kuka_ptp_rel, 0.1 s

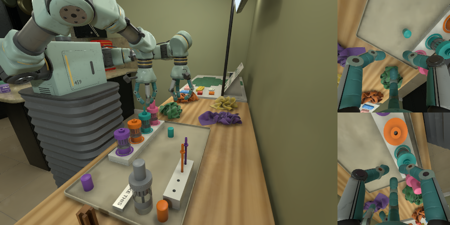R joints 118 5 -111 104 -86 79 120, 401 43 204, -3 1 -100, -59 81 3, 23, tips 0 -19 146, 18 10 147, -17 10 146. L joints 94 32 -84 94 -128 122 -95, 521 155 206, 0 0 -100, -45 -89 0, 40, tips 0 29 145, 24 -14 145, -24 -14 145. Torso joints 403. Base. Camera 739 -537 431, -35 85 -39, 93 37 -2

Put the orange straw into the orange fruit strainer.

R: PTP_REL {A1 -0.25, A2 1.64, A3 -1.23, A4 -2.04, A5 -0.10, A6 0.65, A7 -2.57}
R: GRIP(23.3)
L: PTP_REL {A1 -2.37, A2 -0.34, A3 0.04, A4 1.35, A5 -1.31, A6 -1.57, A7 3.65}
L: GRIP(43.6)
L: SET_thumb({thumb_x 0.0, thumb_y 2.0, thumb_z 1.7})
L: SET_index({index_x 4.3, index_y -2.6, index_z 1.9})
L: SET_middle({middle_x -4.2, middle_y -2.6, middle_z 1.9})
